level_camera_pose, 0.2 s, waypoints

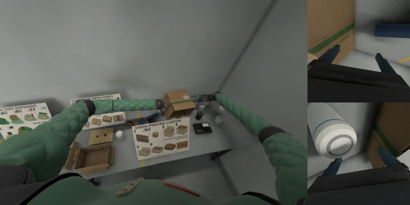R 448 809 752, -62 71 34, -77 -46 -45, 108. L 61 791 662, 12 82 56, -98 19 -7, 108. Base. Camera 1673, 0 74 67, 100 0 0
R612702438438571534423454455108 L515698415512582556402519493108 B500500500

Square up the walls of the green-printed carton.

R612702438438571534423455455108 L515698415512582557402519493108
